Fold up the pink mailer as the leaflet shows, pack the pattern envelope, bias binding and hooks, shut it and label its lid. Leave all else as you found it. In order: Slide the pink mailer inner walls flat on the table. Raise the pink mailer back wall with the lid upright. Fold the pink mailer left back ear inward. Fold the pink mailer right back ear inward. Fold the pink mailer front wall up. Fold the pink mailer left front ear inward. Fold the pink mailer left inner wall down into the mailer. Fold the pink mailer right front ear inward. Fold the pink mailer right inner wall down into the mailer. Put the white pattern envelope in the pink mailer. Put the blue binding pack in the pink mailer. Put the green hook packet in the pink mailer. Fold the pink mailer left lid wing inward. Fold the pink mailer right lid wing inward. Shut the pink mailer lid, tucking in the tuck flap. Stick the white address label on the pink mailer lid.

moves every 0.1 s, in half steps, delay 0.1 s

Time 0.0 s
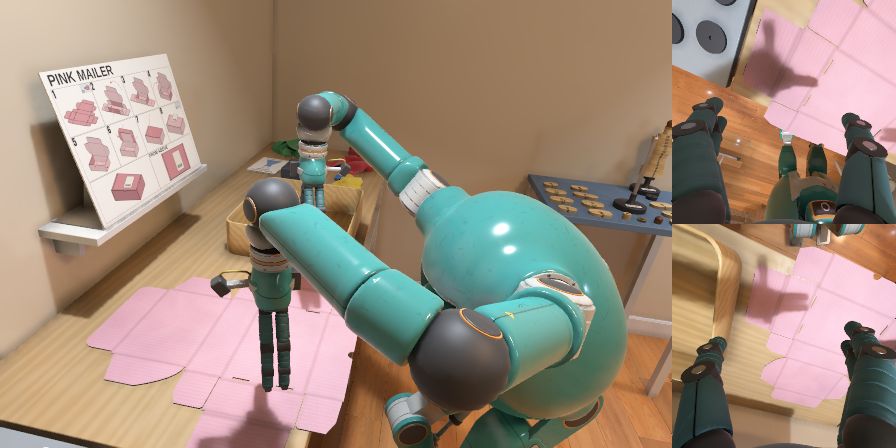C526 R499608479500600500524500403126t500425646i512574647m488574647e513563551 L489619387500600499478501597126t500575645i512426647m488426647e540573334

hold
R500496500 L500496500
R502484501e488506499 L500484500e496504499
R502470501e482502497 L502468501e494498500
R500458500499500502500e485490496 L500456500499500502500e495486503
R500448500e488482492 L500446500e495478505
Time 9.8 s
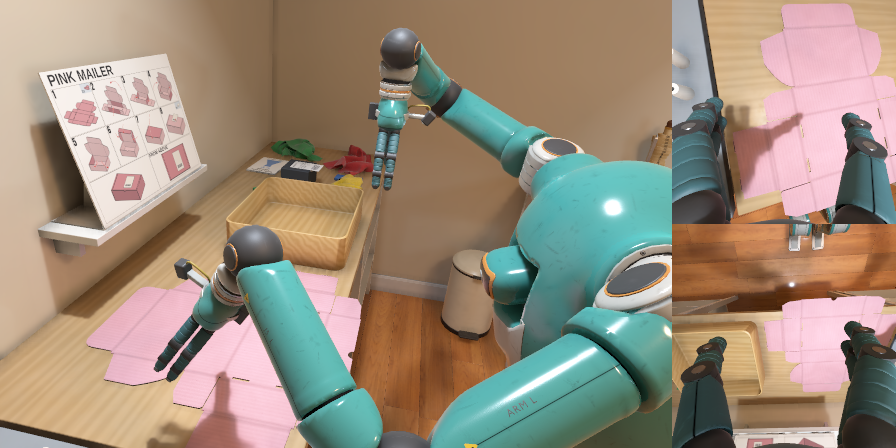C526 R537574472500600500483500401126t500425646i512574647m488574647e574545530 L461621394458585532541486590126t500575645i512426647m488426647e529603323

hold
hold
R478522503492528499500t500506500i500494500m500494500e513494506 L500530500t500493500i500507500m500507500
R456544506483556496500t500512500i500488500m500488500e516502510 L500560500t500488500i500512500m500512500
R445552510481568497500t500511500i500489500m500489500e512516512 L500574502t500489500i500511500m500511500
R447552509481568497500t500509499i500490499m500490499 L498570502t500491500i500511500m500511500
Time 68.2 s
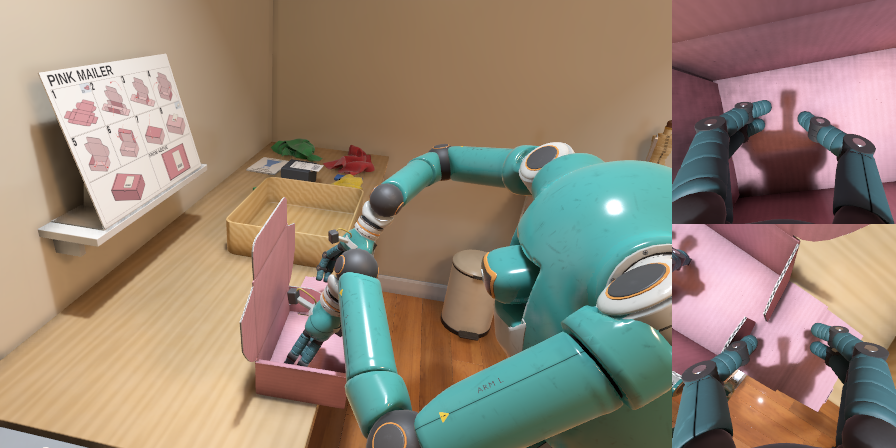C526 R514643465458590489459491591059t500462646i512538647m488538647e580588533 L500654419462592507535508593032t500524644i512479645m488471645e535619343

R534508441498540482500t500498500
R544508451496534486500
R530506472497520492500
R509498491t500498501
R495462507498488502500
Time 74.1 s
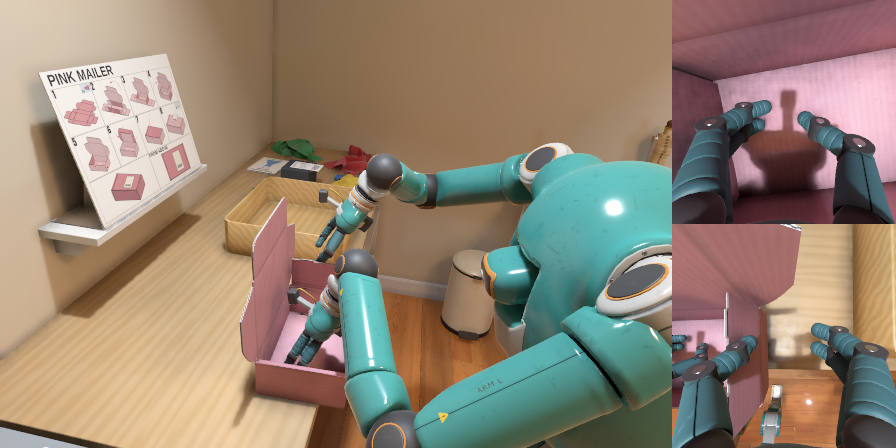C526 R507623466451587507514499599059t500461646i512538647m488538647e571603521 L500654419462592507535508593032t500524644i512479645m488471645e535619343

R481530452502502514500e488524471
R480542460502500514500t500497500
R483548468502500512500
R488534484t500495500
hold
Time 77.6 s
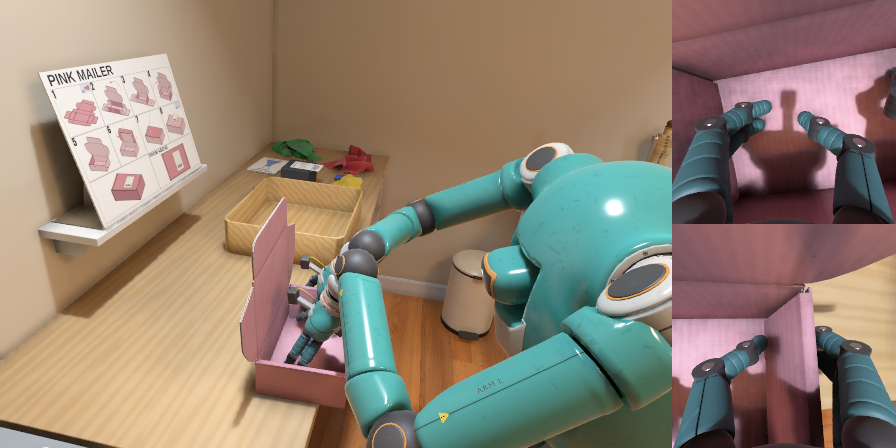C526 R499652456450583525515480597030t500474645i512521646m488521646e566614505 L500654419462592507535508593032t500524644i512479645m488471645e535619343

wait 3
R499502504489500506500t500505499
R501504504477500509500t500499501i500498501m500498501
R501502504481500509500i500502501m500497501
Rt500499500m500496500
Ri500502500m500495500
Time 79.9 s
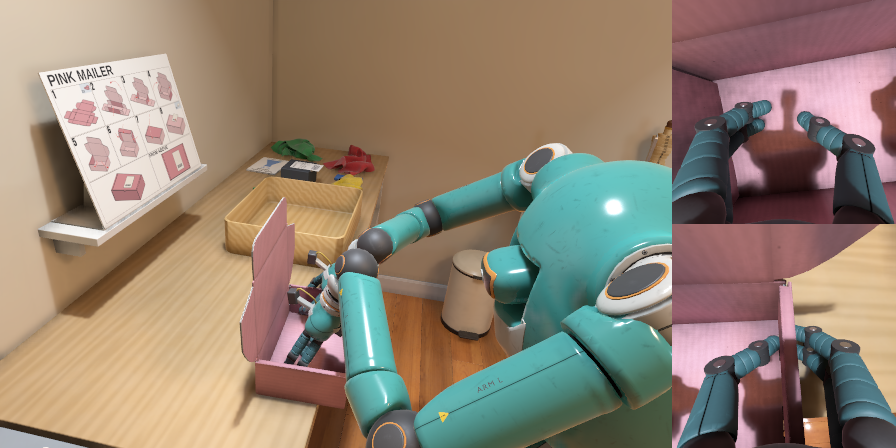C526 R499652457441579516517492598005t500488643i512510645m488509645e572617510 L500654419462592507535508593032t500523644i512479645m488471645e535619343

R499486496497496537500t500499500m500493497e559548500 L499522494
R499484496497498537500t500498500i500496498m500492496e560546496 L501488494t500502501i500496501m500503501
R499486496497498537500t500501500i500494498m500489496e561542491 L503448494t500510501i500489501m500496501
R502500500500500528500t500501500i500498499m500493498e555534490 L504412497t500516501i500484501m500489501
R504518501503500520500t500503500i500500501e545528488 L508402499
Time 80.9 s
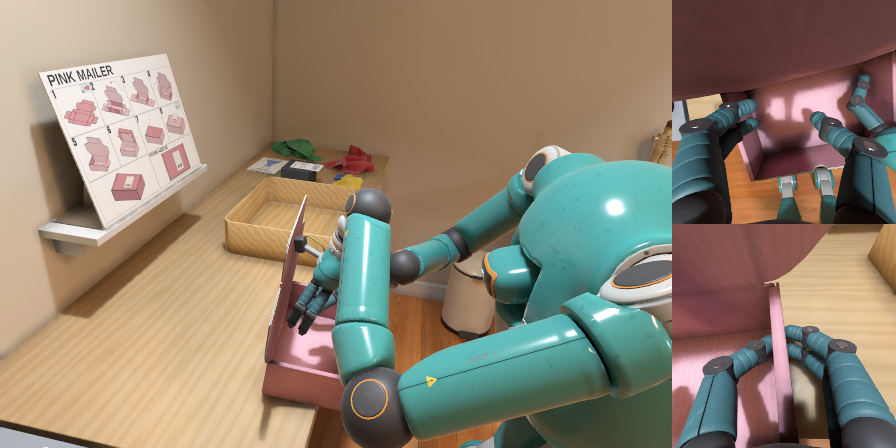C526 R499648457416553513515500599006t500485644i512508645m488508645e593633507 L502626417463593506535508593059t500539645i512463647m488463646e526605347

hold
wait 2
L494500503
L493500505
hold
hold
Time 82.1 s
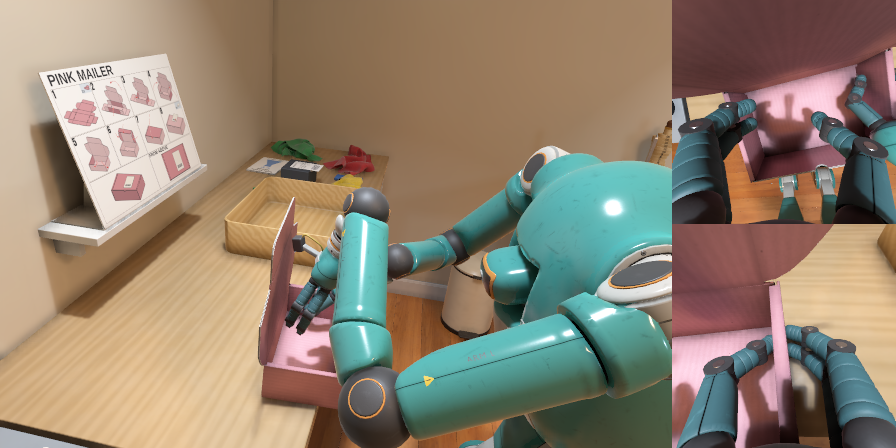C526 R499650457423562512514500599004t500486644i512507645m488507646e591634505 L502625417463593507538509592063t500541645i512461647m488461647e525605347

R494506501500502498500t500523488i500484492m500480490 L510462438485568496500t500526500i500475500m500475500e479396394
R498504500501500504500 L513464436485572494500t500525500i500478500m500478500e492398396
L511466438485572494500i500485500m500485500e505422408
R497504505t500517491i500488494m500483492 L511468438485570494500i500490500m500490500e515448423
R473504522500504502500 L510464438485570496500t500503500i500495500m500495500
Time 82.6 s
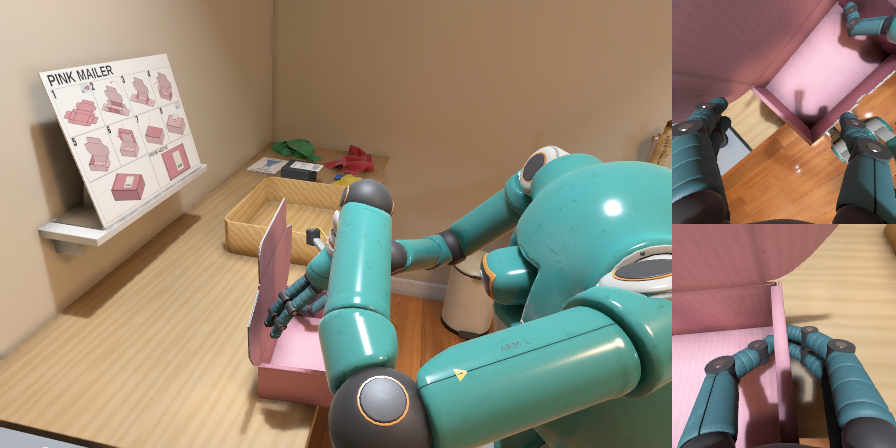C526 R498651457426566512515499599003t500487644i512507645m488507646e589633504 L504616401473595514585517550126t500574646i512429647m488429647e522582323

R448504544500508502500t500520490i500486493m500481491 L510466438485572496500t500501500
R435504554500510502500t500523488i500484492m500480490 L510466440483572496500
R433504554500510502500e474482504 L510468440483572494500
R433504552501510504500e472480502 L510466440483572494500
R433502554501510504500e472480500 L510466440485572496500
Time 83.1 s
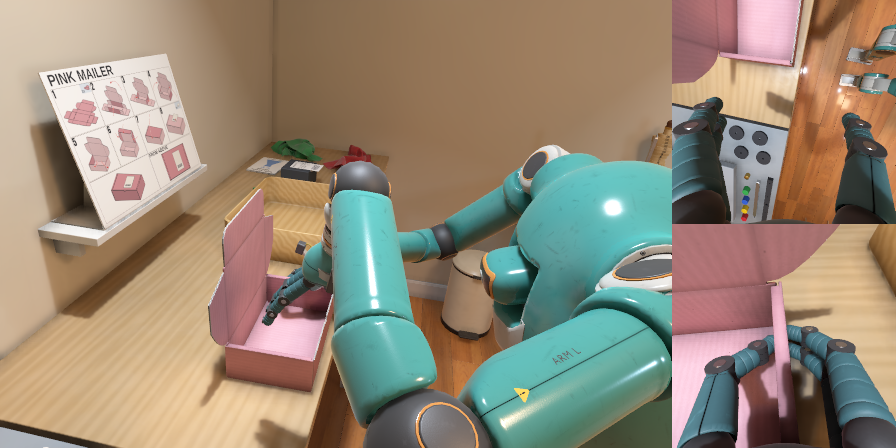C526 R483651468427566518522499598003t500487644i512507645m488507646e583630505 L508606384486598514597516484126t500575645i512426647m488426647e528572307

R435504554500510502500e471482496 L510466440485572496500e527454462
R440504549500510502500e471482496 L510466440483572496500e527448464
R462502530501506504500t500520490i500486493m500481491 L510464440483572496500e528446468
R487504510t500514494i500490496m500487494 L510466442485570496500e527454474
Rt500505498i500497498m500495498 L506468441485570496500e529458474
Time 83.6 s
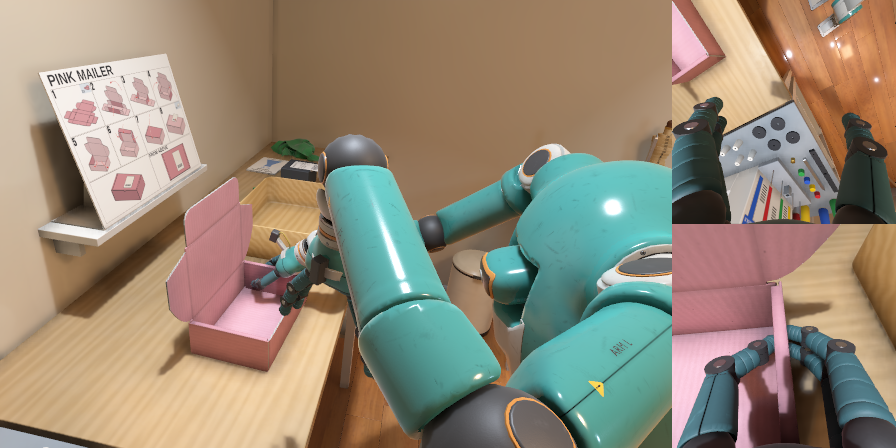C526 R470651479429566523529499596003t500486644i512507645m488507646e575624504 L511596368496600506567507426126t500575645i512426647m488426647e535561297

Rt500499500i500501500m500501500 L500472441483572496500e527458478
Rt500498500i500502500m500502500 L486480445483572496500e520468485
Rt500497500i500503500m500503500 L472488447485572496500e515472492
Rt500496500i500504500m500504500 L460496447485572496500e511480494
R502504500t500491501i500511501m500513500 L457500452486568498500
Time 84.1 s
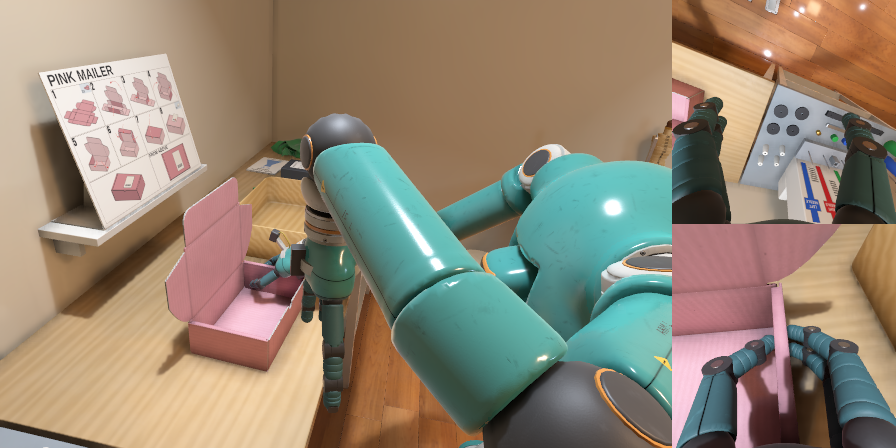C526 R470651479428566523529499596010t500483644i512510645m488510646e575624504 L507590353500600494508494401126t500575645i512426647m488426647e541550292

Rt500493501i500511501 L472500470490542499500
Rt500496501i500509501
L498500500
Ri500503500
hold
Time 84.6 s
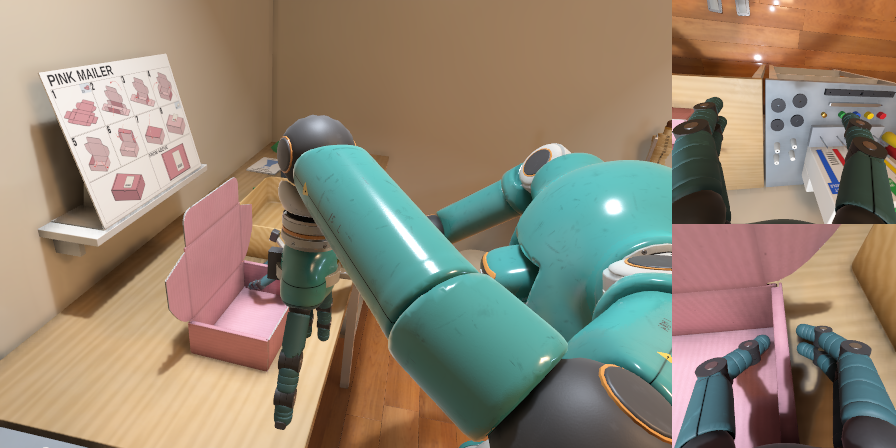C526 R470651479428566523529499596029t500476645i512522646m488522646e575624504 L503590347498599488483488402126t500575645i512426647m488426647e542550292

Ri500501500
L502502500500502500500
hold
L502500500500500500500
L500500500
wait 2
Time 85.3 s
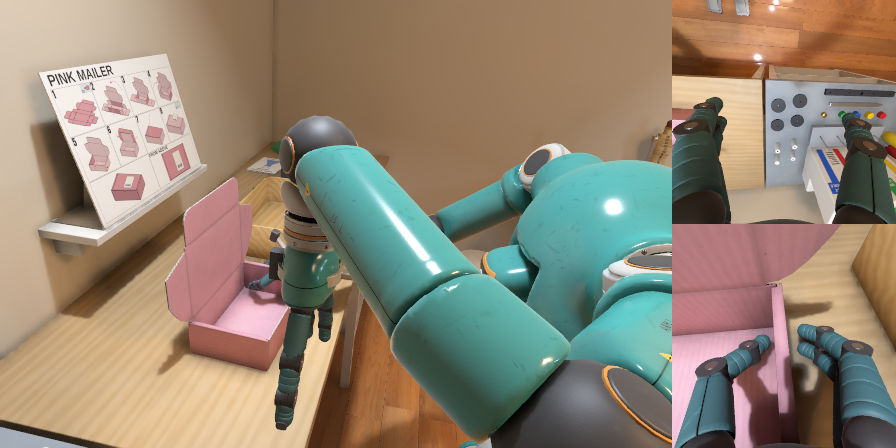C526 R470651479428566523529499596029t500476645i512523646m488523646e575624504 L503590347498599488482488402126t500575645i512426647m488426647e542550292

R504464499t500492500i500508500m500508500
R508424499
R508400497e480472517
R510406501498500500500e476468517
R512408527493498491500t500491500i500510500m500510500e480460529
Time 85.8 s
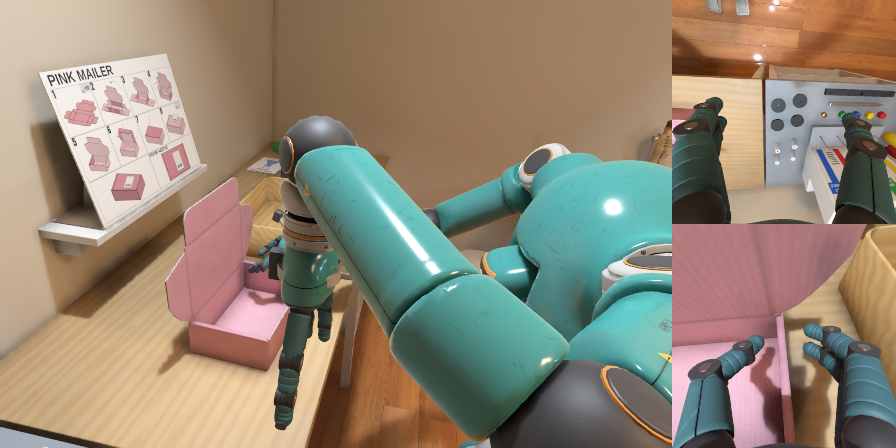C526 R471636479428565523529499596044t500469646i512530646m488530646e573621506 L503590347498599488482488402126t500575645i512426647m488426647e542550292

R513414551486496484500t500483500i500517500m500518500e485450538
R513416565481494480500t500476500i500524500m500524500
R515418565481494478500t500475500i500527500m500527500
R515418565481494478500t500473500i500525501m500527500
R513418565481494478500t500482500i500520499m500516500
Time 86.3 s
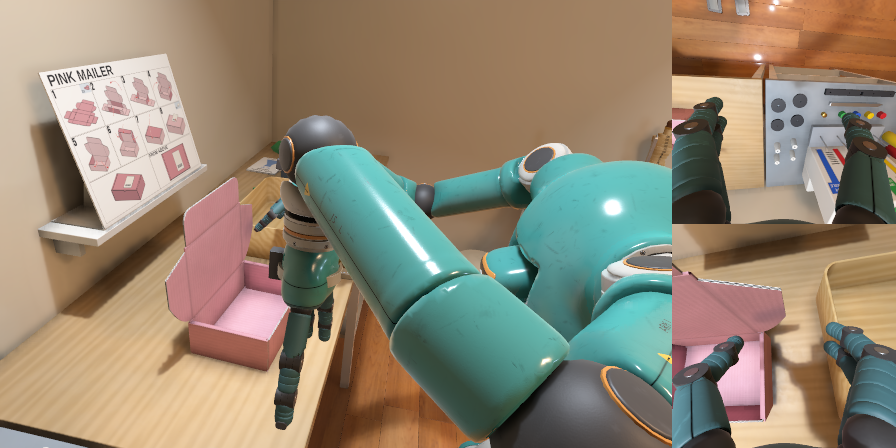C526 R475613493438578510525508596100t500441646i512558647m488558647e569608515 L503590347498599488482488402126t500575645i512426647m488426647e542550292

R513418565481496478500m500511499
R514422559483496480500t500495499i500505499
R509452537490496489500i500502500
hold
hold
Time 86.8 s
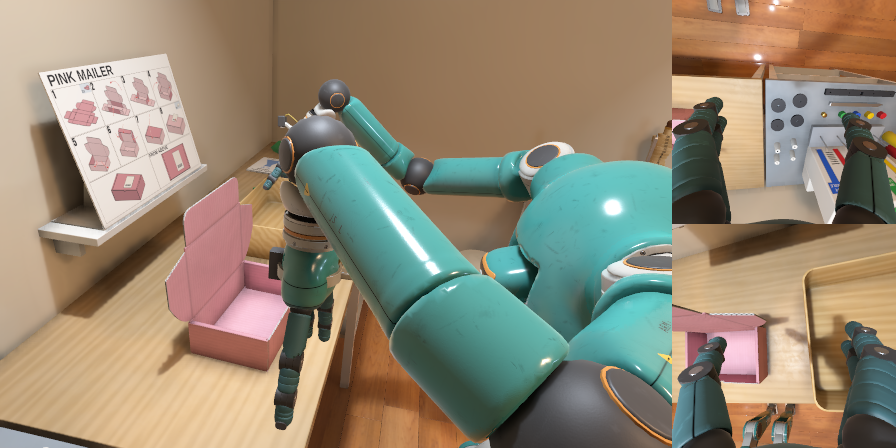C526 R478596506450586496523518596126t500425645i512574646m488574646e564593520 L503590347498599488482488402126t500575645i512426647m488426647e542550292

R500500500
hold
R500500500
hold
R502500500
hold
R500502502
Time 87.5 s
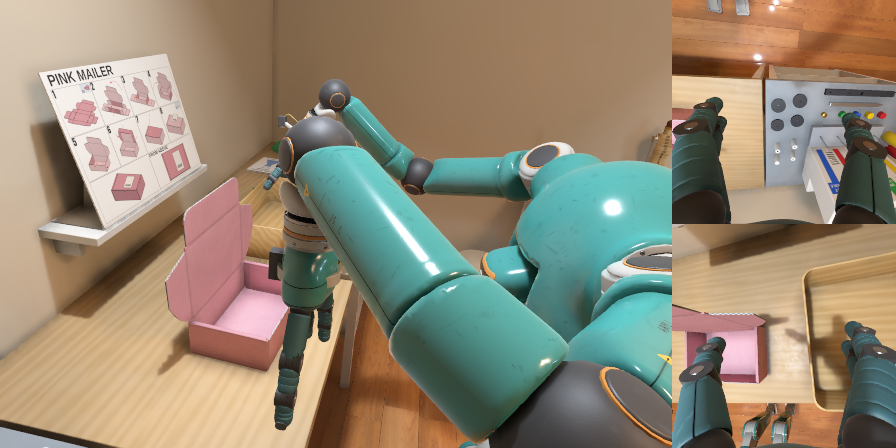C526 R479596506450586496523517596126t500424645i512574647m488574646e564593520 L503590347498599488482488402126t500575645i512426647m488426647e542550292

R500502502500500498500
hold
hold
B500498500
B501496500
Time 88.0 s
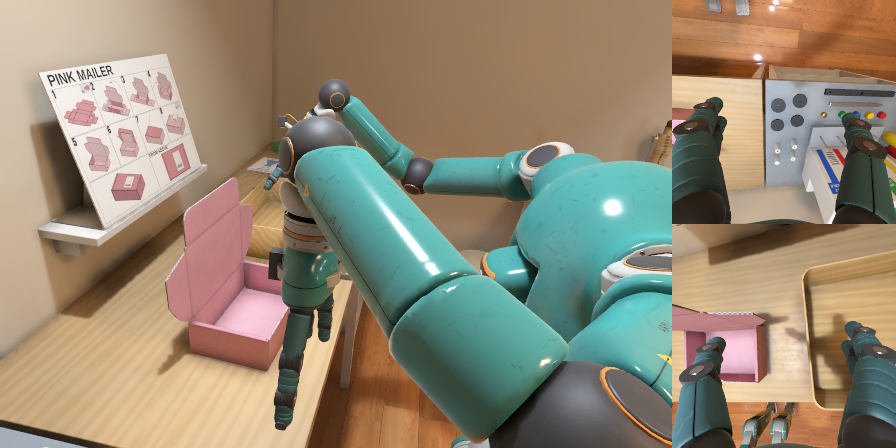C526 R479596506450587496523517596126t500424645i512574647m488574646e564592520 L503590347498599488482488402126t500575645i512426647m488426647e542550292

B501495500
B501493500
B501491500
R500500500 B502489500
B502488500
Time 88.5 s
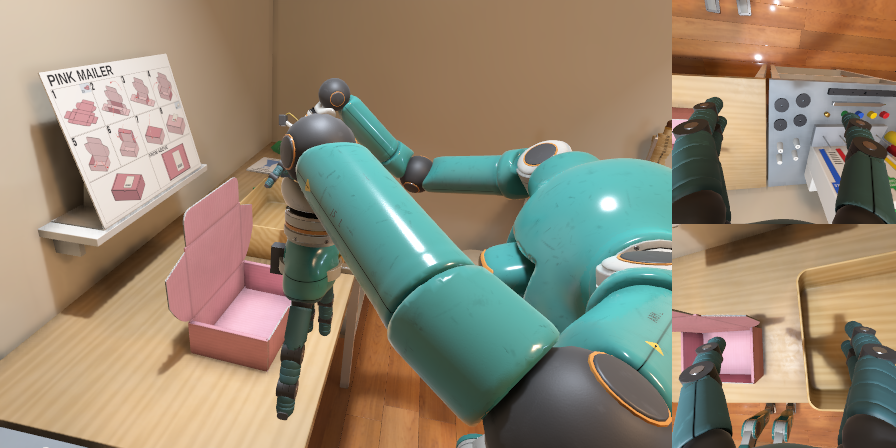C526 R479596510450587496523517596126t500424645i512574647m488574646e564592523 L503590351498599488482488402126t500575645i512426647m488426647e542550295

B503486500
B503484500
B503482500
B503481500
B504479500
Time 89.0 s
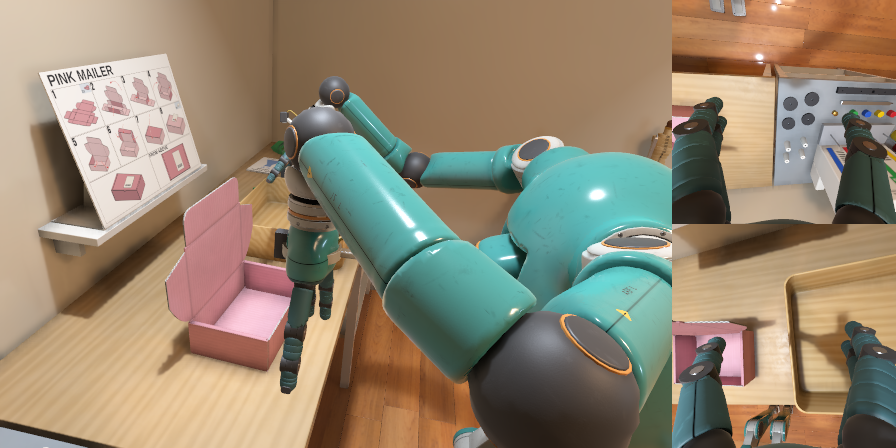C526 R479596519450587496523517596126t500424645i512574647m488574646e564592531 L503590359498599488482488402126t500575645i512426647m488426647e542550303

B504477500
B504476500
B504475500
B505473501
B505472501
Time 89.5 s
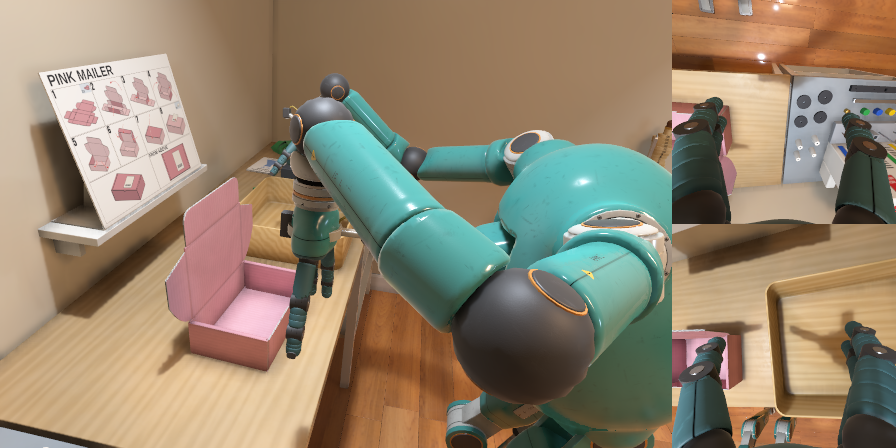C526 R479596531450587496523517596126t500424645i512574647m488574646e565592544 L503590372498599488482488402126t500575645i512426647m488426647e542550315

B505471500
B505469500
B506468500
B506467500
B506466500
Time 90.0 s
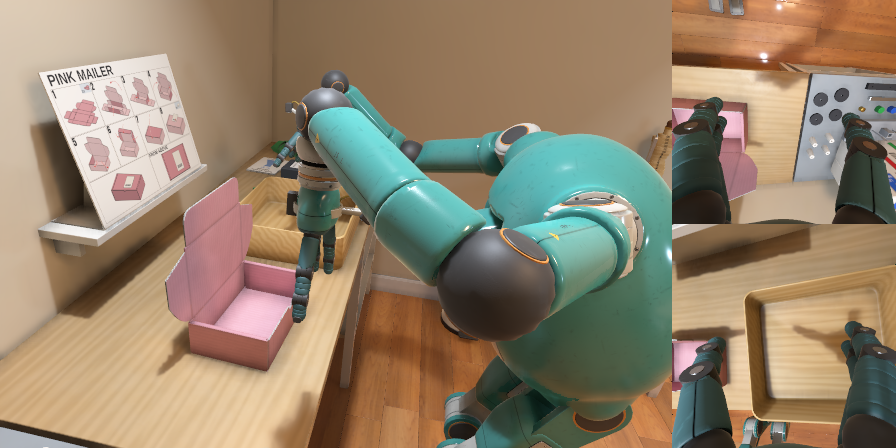C526 R479596548450587496523517596126t500424645i512574647m488574646e564592560 L503590389498599488482488402126t500575645i512426647m488426647e543550332

B506465500
B506464500
B506462500
B507462501
B507461501
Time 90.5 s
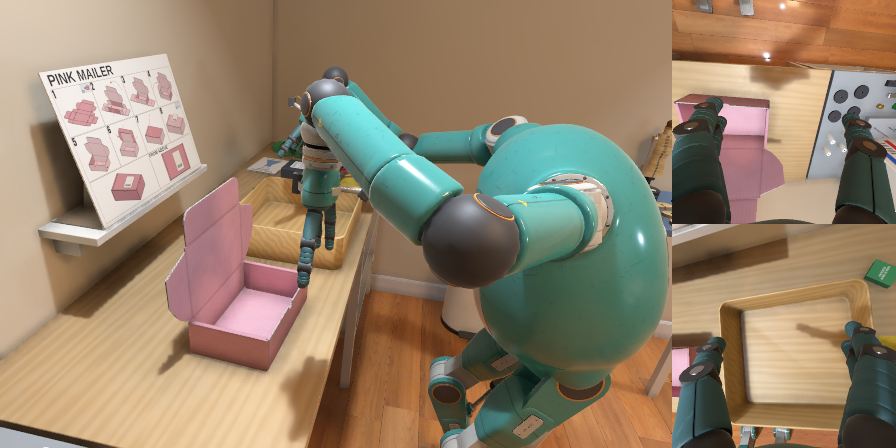C526 R479596568450587496523517596126t500424645i512574647m488574646e565592579 L504590408498599488482488402126t500575645i512426647m488426647e543550351

B507461500
B507460500
B507460500
B507459500
B507459500
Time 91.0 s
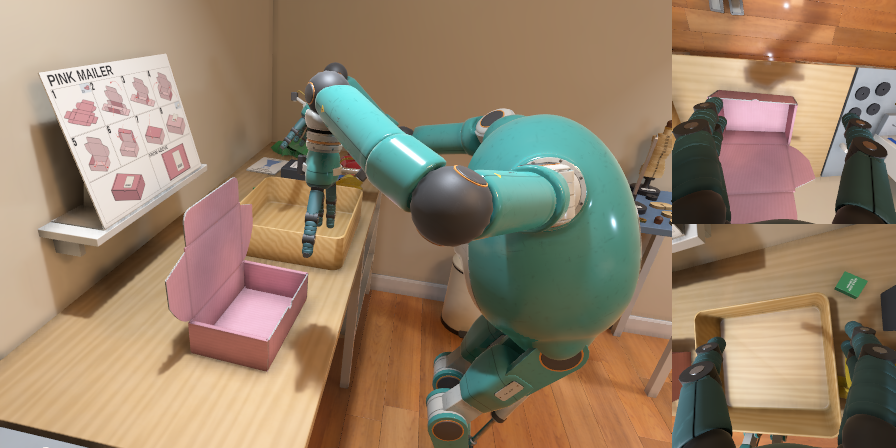C526 R479596589450587496523517596126t500424645i512574647m488574646e565592601 L504590430498599488483488402126t500575645i512426647m488426647e543550372

B507459500
B507459500
B507459500
B507459501
B507458501
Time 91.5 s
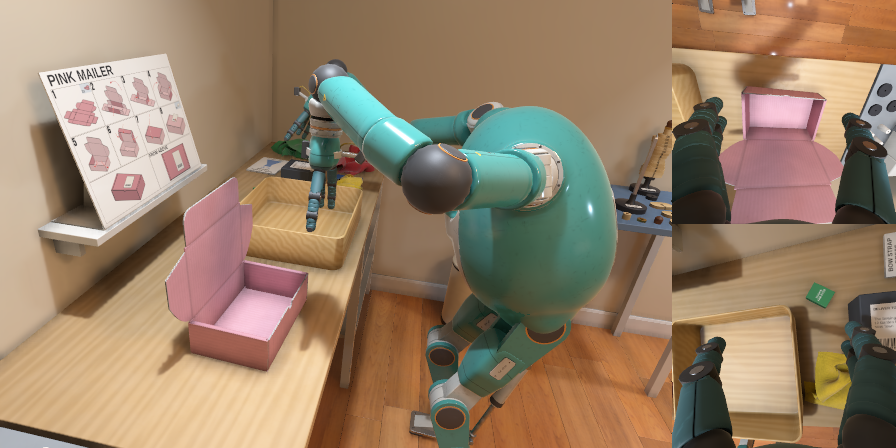C526 R479596612450587496523517596126t500424645i512574647m488574646e565592623 L504590452498599488483488402126t500575645i512426647m488426647e543550395

B508458500
B508459500
B507460500
B507460500
B507460500
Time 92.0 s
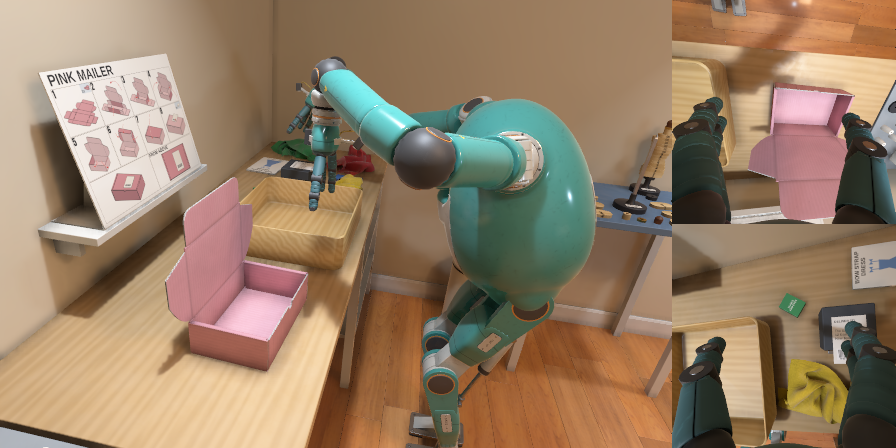C526 R479596634450587496523517596126t500424645i512574647m488574646e565592646 L504590475498599488483488402126t500575645i512426647m488426647e543550417

B507460500
B506461500
B506462500
B506463501
B507464501
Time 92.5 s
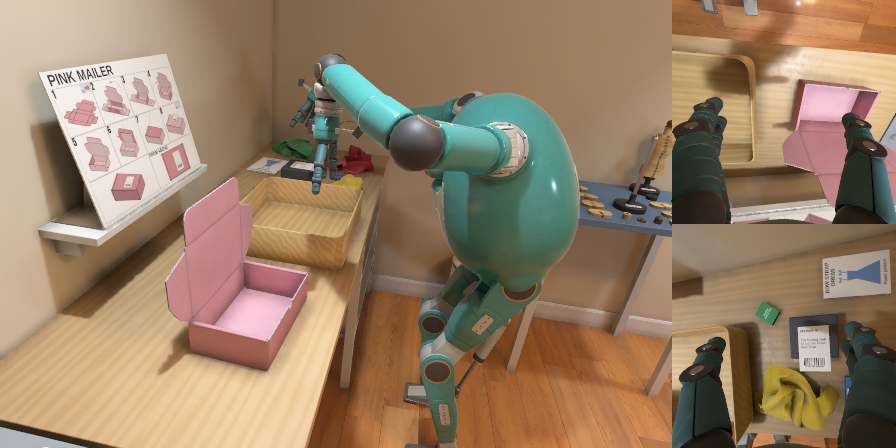C526 R479596655450587496523517596126t500424645i512574647m488574646e565592667 L504590496498599488483488402126t500575645i512426647m488426647e544550439

B507465500
B506466500
B505467500
B505467500
B506468500
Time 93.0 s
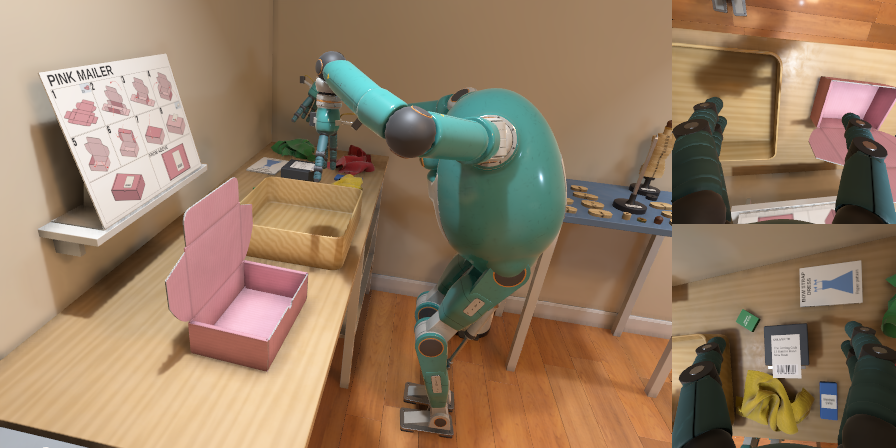C526 R479596674450587496523517596126t500424645i512574647m488574646e565592686 L504590514498599488483488402126t500575645i512426647m488426647e544550458

B506470500
B505472500
B504473500
B504474501
B504476500
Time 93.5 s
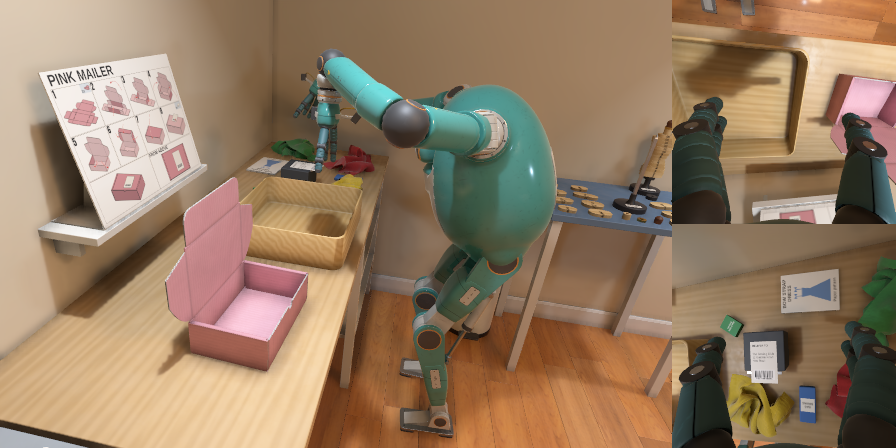C526 R479596689450587496523517596126t500424645i512574647m488574646e565592702 L505590530498599488483488402126t500575645i512426647m488426647e544550474

B504477500
B504479500
B504480500
B503482500
B503484500
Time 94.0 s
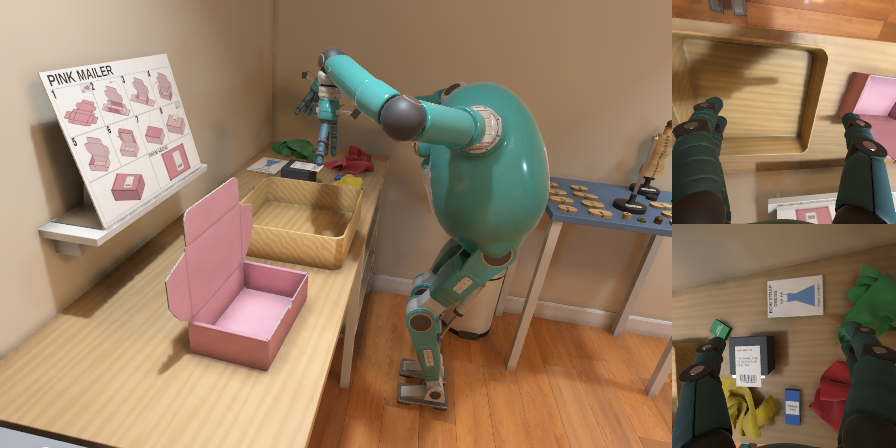C526 R479596701450587496522517596126t500424645i512574647m488574646e565592715 L505590542498599488483488402126t500575645i512426647m488426647e544550486

B503486500
B502487500
B502489500
B501490500
B501492500
